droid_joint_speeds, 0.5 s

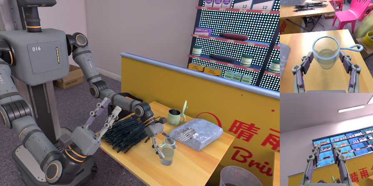R joints 50 4 37 137 -85 -78, 674 -93 390, 15 70 69, 96 5 -26, 34. L joints 32 -1 63 8 -43 -11, 757 188 68, 79 -10 -61, -13 -99 0, 80. Torso joints 446. Camera 1024 -418 678, -54 72 -44, 79 62 5

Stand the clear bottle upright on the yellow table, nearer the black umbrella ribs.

[0.00, 0.00, 0.00, 0.00, 0.00, 0.00, 0.67, 0.00, 0.00, 0.00, 0.00, 0.00, 0.00, 0.56, 0.000]
